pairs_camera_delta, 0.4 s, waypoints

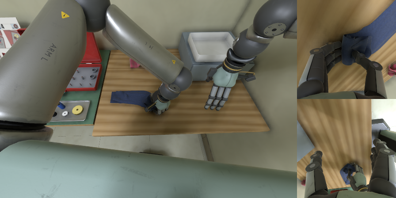R 275 -30 514, 0 52 85, -14 84 -52, 126, tips 0 -76 145, 23 74 147, 0 73 147, -23 74 147. L 41 34 640, -17 30 94, -55 -82 17, 27, tips 0 24 144, 23 -21 147, 0 -21 147, -23 -21 147. Base. Camera 585, 0 -53 -85

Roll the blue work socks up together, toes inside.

R: position x=+0 y=+0 z=+0 thumb thumb_x=+0 thumb_y=+0 thumb_z=+0 index index_x=+0 index_y=+0 index_z=+0 middle middle_x=+0 middle_y=+0 middle_z=+0 ring ring_x=+0 ring_y=+0 ring_z=+0 | L: position x=-1 y=-2 z=+3 rotation rx=+6.3 ry=-4.1 rz=+2.5 grip=-11 thumb thumb_x=+0 thumb_y=-7 thumb_z=+0 index index_x=+0 index_y=+5 index_z=+0 middle middle_x=+0 middle_y=+5 middle_z=+0 ring ring_x=+0 ring_y=+5 ring_z=+0 | base forward=+0 left=-1 turn_left=+0.0
